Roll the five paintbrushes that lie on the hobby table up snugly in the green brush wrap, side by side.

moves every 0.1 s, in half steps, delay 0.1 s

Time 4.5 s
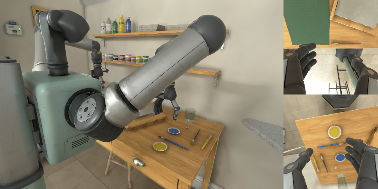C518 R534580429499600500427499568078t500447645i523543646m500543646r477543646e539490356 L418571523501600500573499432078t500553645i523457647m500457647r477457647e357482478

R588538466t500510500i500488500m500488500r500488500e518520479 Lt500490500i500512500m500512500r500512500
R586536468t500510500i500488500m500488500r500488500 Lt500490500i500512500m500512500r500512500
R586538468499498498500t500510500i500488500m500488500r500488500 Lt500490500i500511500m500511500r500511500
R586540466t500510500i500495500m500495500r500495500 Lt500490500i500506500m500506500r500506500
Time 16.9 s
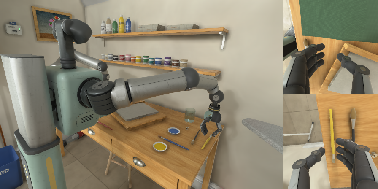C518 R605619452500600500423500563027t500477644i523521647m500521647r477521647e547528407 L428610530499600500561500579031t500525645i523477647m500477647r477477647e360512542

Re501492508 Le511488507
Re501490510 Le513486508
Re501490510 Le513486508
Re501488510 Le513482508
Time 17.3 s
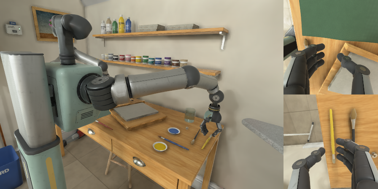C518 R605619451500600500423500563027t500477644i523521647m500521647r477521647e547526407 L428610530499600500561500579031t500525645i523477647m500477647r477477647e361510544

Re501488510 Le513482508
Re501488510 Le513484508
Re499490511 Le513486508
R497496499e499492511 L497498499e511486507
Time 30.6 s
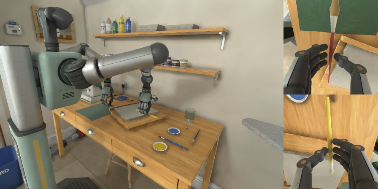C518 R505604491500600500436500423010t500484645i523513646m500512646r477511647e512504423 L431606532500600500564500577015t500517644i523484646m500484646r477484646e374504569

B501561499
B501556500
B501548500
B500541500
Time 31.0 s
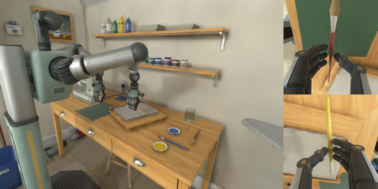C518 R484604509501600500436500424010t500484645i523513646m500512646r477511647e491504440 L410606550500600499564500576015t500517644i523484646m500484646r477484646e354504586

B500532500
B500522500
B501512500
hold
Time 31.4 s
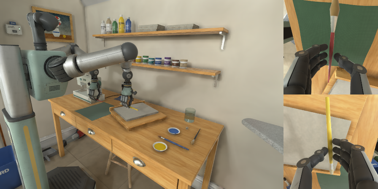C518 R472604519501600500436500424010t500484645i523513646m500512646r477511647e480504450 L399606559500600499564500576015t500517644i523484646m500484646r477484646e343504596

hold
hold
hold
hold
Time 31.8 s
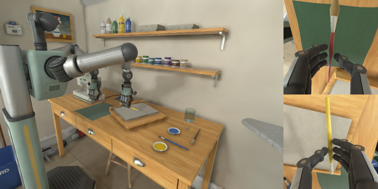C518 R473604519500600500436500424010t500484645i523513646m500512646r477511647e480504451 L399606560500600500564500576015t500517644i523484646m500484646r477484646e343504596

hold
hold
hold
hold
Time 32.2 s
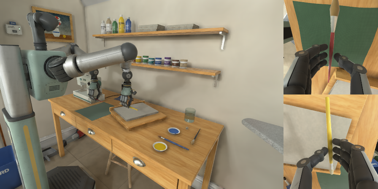C518 R472604519500600500436500423010t500484645i523513646m500512646r477511647e479504451 L399606560500600500564500576015t500517644i523484646m500484646r477484646e342504597

L499516498
L499536496
L501550496
L501556496
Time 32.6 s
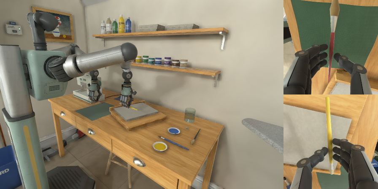C518 R472604519500600500436500424010t500484645i523513646m500512646r477511647e479504451 L399610559500600500564500576015t500517644i523484646m500484646r477484646e344507597

L501550496
L501534496
L497516497
hold
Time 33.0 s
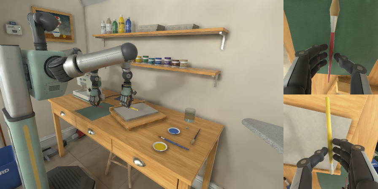C518 R473604519500600500436500424010t500484645i523513646m500512646r477511647e479504451 L400621559500600500564501576015t500517644i523484646m500484646r477484646e347514597

hold
R483500506 L499516503500502500500
R468504513 L500534506
R459508516 L500536506500502500500
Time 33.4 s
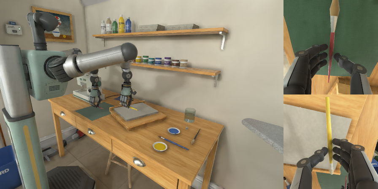C518 R471604519500600500436500424010t500484645i523513646m500512646r477511647e479504451 L400623559500600500565500576015t500517644i523484646m500484646r477484646e348515597

R455508517 L498530507
R448508520 L497524503502502499500e508510497
R444510521 L497518499t500498499
R442512522 Lt500499500i500501500m500501500r500501500
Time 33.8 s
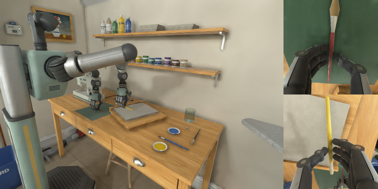C518 R462606523500600500436500424010t500484645i523513646m500512646r477511647e479505458 L400630560500600500566500575015t500517644i523484646m500484646r477484646e349519596

R441512525 Lt500501500i500499500m500499500r500499500
R441510525e488500551
R441512525 Lt500501500i500498500m500498500r500498500
R441510525 Lt500501500
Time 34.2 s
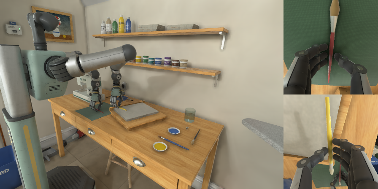C518 R449609529500600500436500424010t500484645i523513646m500512646r477511647e477506468 L400631560500600500566500575017t500518644i523483647m500483647r477483646e350520596

R440510523 L497494499t500503500i500497500m500497500r500497500
R440512523 L497472499t500505500i500495500m500495500r500495500
R441512525 L492452503t500502500i500498500m500498500r500498500
R443512524 L467450514t500503501i500498500m500498500r500498500
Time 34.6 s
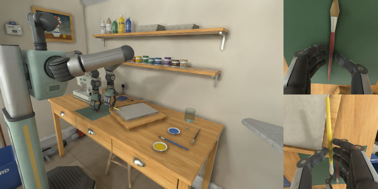C518 R436612534500600500436500424010t500484645i523513646m500512646r477511647e473507480 L400629560500600500566500575022t500520644i523480647m500481647r477481646e349518596

R441510525e475506551 L439456525
R441510525e469504553 L418466532
R440512523 L407474538
R442512522 L405480539498498501500
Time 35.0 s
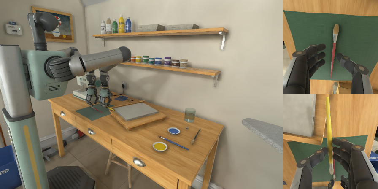C518 R424615539500600500436500424010t500484645i523513646m500512646r477511647e467509492 L388620565500600501566499575026t500523645i523479647m500479647r477479647e336512601

R443512524 L404486539e393488520
R443512524 L404492539e389492515
R444510521 L404494539e386502507
R444510521 L402496540e379506499
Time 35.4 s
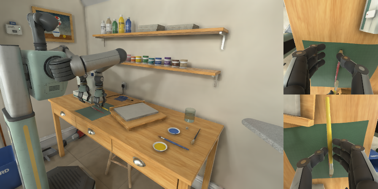C518 R411618545500600500435500424010t500484645i523513646m500512646r477511647e460512502 L367617574500600500565500576026t500523645i523479647m500479647r477479647e311509606

R445512519 L404494539e380510490
R451510519 L407492538e380516482
R459508516 L413494536e387520473
R466506512 L429496528
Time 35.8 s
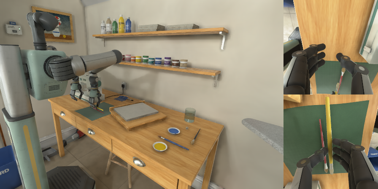C518 R399620550500600499435500424010t500484645i523513646m500512646r477511647e451515511 L346615584500600500565500576026t500523645i523479647m500479647r477479647e283511604

R474504509 L448494520
R487502505 L474494509
L492498501
L501498497
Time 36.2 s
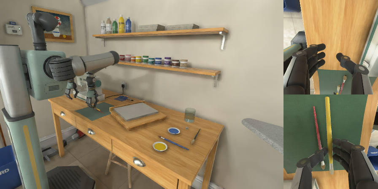C518 R393622552500600500436500424010t500484645i523513646m500512646r477511647e447516515 L334615589500600500565500576026t500523645i523479647m500479647r477479647e267516599

L501498497500498500500
hold
hold
hold
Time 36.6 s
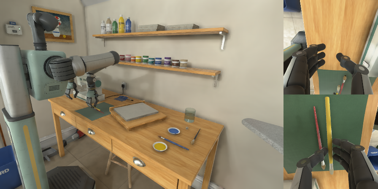C518 R393622552500600500435500424010t500484645i523513646m500512646r477511647e447516515 L334615589500600499565500576026t500523645i523479647m500479647r477479647e267516599

hold
L502498495
R503500497 L504498494
hold
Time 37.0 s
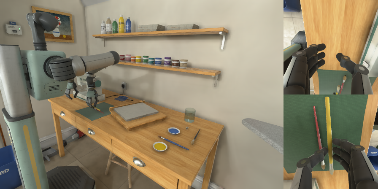C518 R393622552500600500436500424010t500484645i523513646m500512646r477511647e447516515 L334615588500600500565500576026t500523645i523479647m500479647r477479647e267516599

hold
hold
R496516495502498499500 L504496494
R493532492502496499500 L508494491
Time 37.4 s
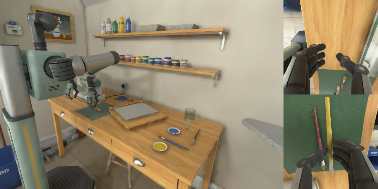C518 R394622552500600500436500424010t500484645i523513646m500512646r477511647e447517515 L334615588500600500565500576026t500523645i523479647m500479647r477479647e268516599

R493536492500494500500 L511492490
R496530495t500506498i500496498m500498500r500495498 L512492492
R497524497500498500500 L510494492
R499518496t500505499i500497499m500499500r500496499 L509494490
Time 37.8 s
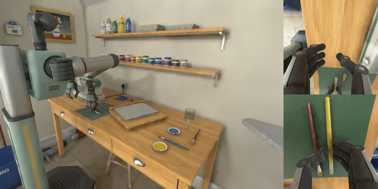C518 R392630551500600500438500422010t500484645i523513646m500513647r477511647e446521517 L337614587500600500565500576026t500523645i523479647m500479647r477479647e270514600

Rt500502500i500499500r500499500 L511492490
Rt500500499i500501500m500500499r500501500 L511492490
Rt500499500m500501500 L515492488
R499498498i500501500m500501500r500501500 L516492486
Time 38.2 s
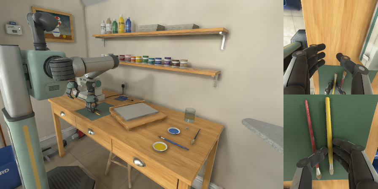C518 R392632551500600500438500421012t500483646i523514647m500513647r477512647e446523517 L339612585500600500565500576026t500523645i523479647m500479647r477479647e273513601

Rt500499500i500501500m500502500r500501500 L518490485
R499494498t500497500i500503500m500504500r500503500 L518490485
R501474497t500493499i500507500m500507500r500508500 L518490485
R506452494t500500499i500501500m500501500r500502500 L518490485e529482505
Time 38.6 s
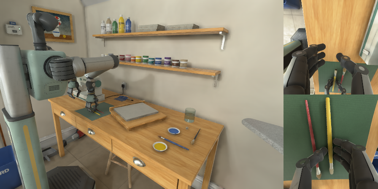C518 R392631551500600500438500421016t500482646i523516646m500516647r477514647e446523517 L343611582500600500565500576026t500523645i523479647m500479647r477479647e278511602

R528446478500508500500t500498499i500503500m500502500r500504500 L518490485
R553452458500518500500t500496500i500504500m500504500r500505500 L518490485
R571458448501522502500t500495500i500506500m500506500r500506500e563470436 L520490485
R579464441500524500500e569468423 L520490485
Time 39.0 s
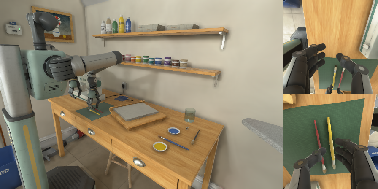C518 R400620546500600500432500427024t500478645i523520646m500520647r477520647e453516511 L347609580500600500565500576026t500523645i523479647m500479647r477479647e284508603

R582470438500526500500e566476416 L518490485
R585472439498526501500i500501500 L518490485
R587476438498526501500 L520490485
R584482437500526500500 L518492485
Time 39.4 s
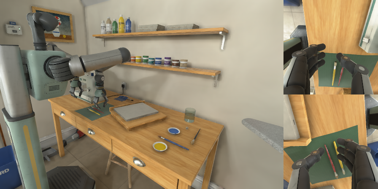C518 R419613533500600500419500442030t500475645i523524647m500523647r477523647e467510492 L351607577500600500565500576026t500523645i523479647m500479647r477479647e290506604

R586490437500526500500 L518492485
R586494437499524498500e535498399 L518490485
R586496437499524498500e527500400 L519490487
R586498437500526500500e521506395 L519492487
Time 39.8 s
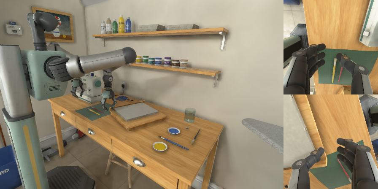C518 R438612519500600501409500458031t500475645i523524647m500523647r477523647e478510469 L356605574500600500565500576026t500523645i523479647m500479647r477479647e295504604

R584500437498526501500 L518492485
R587498438500526500500 L518492485
R587498438499526498500 L519492487
R586498437499526498500 L518492485
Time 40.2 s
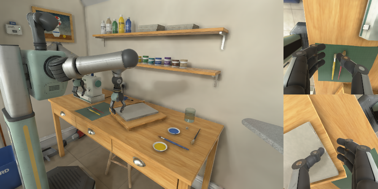C518 R458611506500600501403500477031t500475645i523524647m500523647r477523647e481512445 L360604571500600500565500576026t500523645i523479647m500479647r477479647e301502604

R584498437499524498500 L516492486
R583500440500524500500e487512426 L515492488
R585500439500526500500 L515492488
R585498439499526498500 L515492488
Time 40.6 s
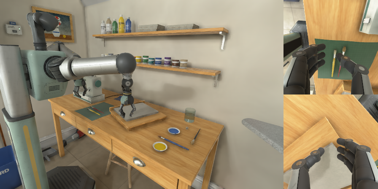C518 R477612492499600501400499497031t500475645i523524647m500523647r477523647e480516425 L364602568500600500565500576026t500523645i523479647m500479647r477479647e307500604

R587498438499526498500 L517492488
R587498438499526498500 L517492488e527486493
R585498439499524498500 L515492488e525486493
R585500439497526499500 L513492489e521492495
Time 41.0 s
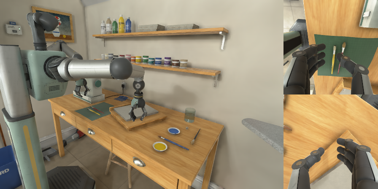C518 R497612479499600501401499516031t500475645i523524647m500523647r477523647e476521412 L369601566500600500565500576026t500523645i523479647m500479647r477479647e312498603

R583504440497526499500 L509494490e518498496
R583506440499526498500 L509494495
R583508440499526498500 L507494496
R583512440499524498500 L506496494
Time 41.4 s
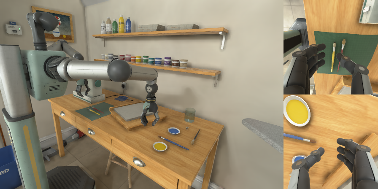C518 R516613465499600500407499536031t500475645i523524647m500523647r477523647e475522409 L371599564500600500565500576026t500523645i523479647m500479647r477479647e316497602

R581514440499524498500 L504496494
R578514444499524498500 L504496494
R567510454499520498500e514494533 L504496494
R547506465499514498500e512492534 L504496494
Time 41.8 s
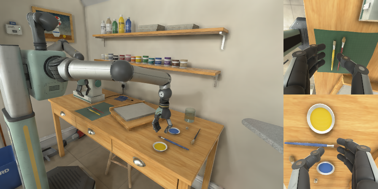C518 R534617453499600500415499552031t500475645i523524647m500523647r477523647e476523412 L373599563500600500565500576026t500523645i523479647m500479647r477479647e318496602

R524500483499508496500e507498521
R506498494 L500498500
hold
L497500499
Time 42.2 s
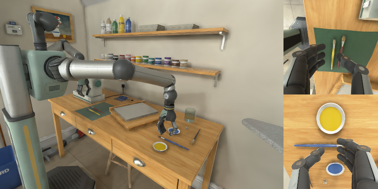C518 R539618449500600500417500556031t500475645i523524647m500523647r477523647e478522416 L374598562500600500565500576026t500523645i523479647m500479647r477479647e319496601

hold
hold
R494496502 L496500501
R493496504 L494500502
hold
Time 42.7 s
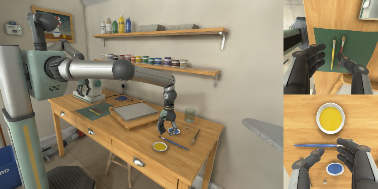C518 R539618449500600500417500556031t500475645i523524647m500523647r477523647e477522416 L374599562500600500565500576026t500523645i523479647m500479647r477479647e319496601

R496496501
hold
hold
B501499500
L496498499 B507494501
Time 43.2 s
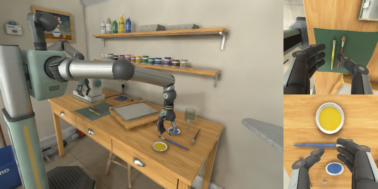C518 R539618450500600500417500556031t500475645i523524647m500523647r477523647e477522416 L374599563500600500565500576026t500523645i523479647m500479647r477479647e318496601

B518487502
B528479502
L507502502501500502500 B537472502
R504504501501500502500 B543467503
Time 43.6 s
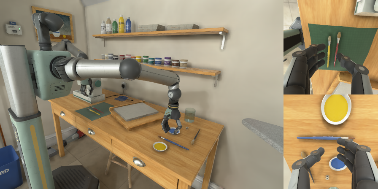C518 R549617453501600500417501556031t500475645i523524647m500523647r477523647e486522419 L383598565500600500564500576026t500523645i523479647m500479647r477479647e326496603

B547464504
R497496497 B549463504
B547465504
B543468503
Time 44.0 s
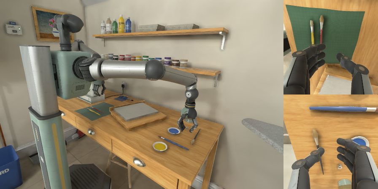C518 R576618461500600500416500555031t500475645i523524647m500523647r477523647e512522426 L409599572500600500564500577026t500523645i523479647m500479647r477479647e350496609

B536472503
B528479502
B517487502
hold
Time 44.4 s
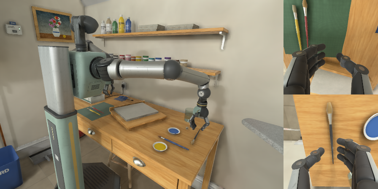C518 R595618468500600500416500554031t500475645i523524647m500523647r477523647e532522431 L427599576499600500563500578026t500523645i523479647m500479647r477479647e369496613

hold
hold
hold
L505502502
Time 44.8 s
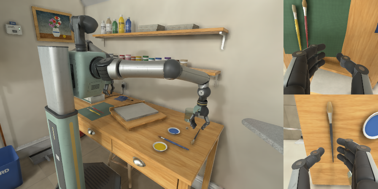C518 R594617468500600500416500554031t500475645i523524647m500523647r477523647e534522432 L425598576500600500563500578026t500523645i523479647m500479647r477479647e370496614

hold
hold
hold
hold
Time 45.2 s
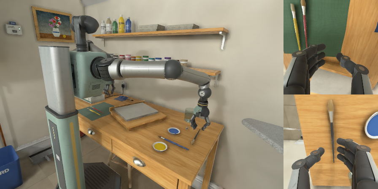C518 R595618468500600500416500554031t500475645i523524647m500523647r477523647e534522433 L427599577500600500563500578026t500523645i523479647m500479647r477479647e371496614

hold
L491510522
L484524546
L477534567
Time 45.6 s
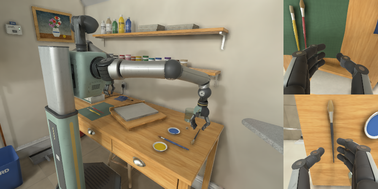C518 R595618468500600500416500554031t500475645i523524647m500523647r477523647e534522433 L425600580500600500563500578026t500523645i523478647m500479647r477479647e369497614

L473538577
L476532565
L482522546502502499500
L491510522
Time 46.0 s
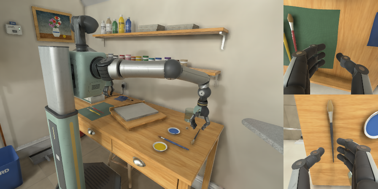C518 R595617468500600500416500554031t500475645i523524647m500523647r477523647e534522432 L421608595500600500563500578026t500523645i523478647m500479647r477479647e359504617

hold
hold
hold
R491514499
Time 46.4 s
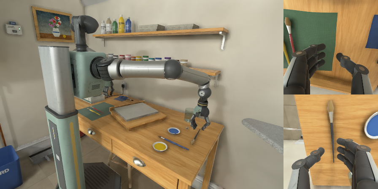C518 R595618468500600500416500554031t500475645i523524647m500523647r477523647e534522433 L420609596500600500564500577026t500523645i523478647m500479647r477479647e357505617

R489534498
R489544498500502500500
R491544499e504522507
R493538498e501522508
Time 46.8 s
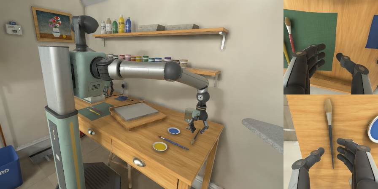C518 R593626468500600500416500555031t500475645i523524647m500523647r477523647e534525432 L420609596500600500564500577026t500523645i523478647m500479647r477479647e357505617

R495532498e503522508
R496522501
R496516499
R497508499
